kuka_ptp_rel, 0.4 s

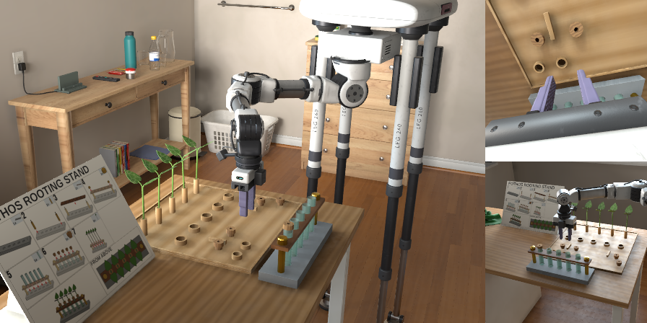R joints 44 94 -93 83 94 -87 -61, 826 -27 118, 1 0 -100, -99 -17 -1, 37. Torso joints 650. Base. Camera 2021 689 775, -80 -49 -35, -53 85 2

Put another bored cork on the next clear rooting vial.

PTP_REL {A1 6.83, A2 -1.86, A3 -2.59, A4 3.28, A5 -1.87, A6 2.90, A7 -3.54}
SET_torso({t1 -2.1})
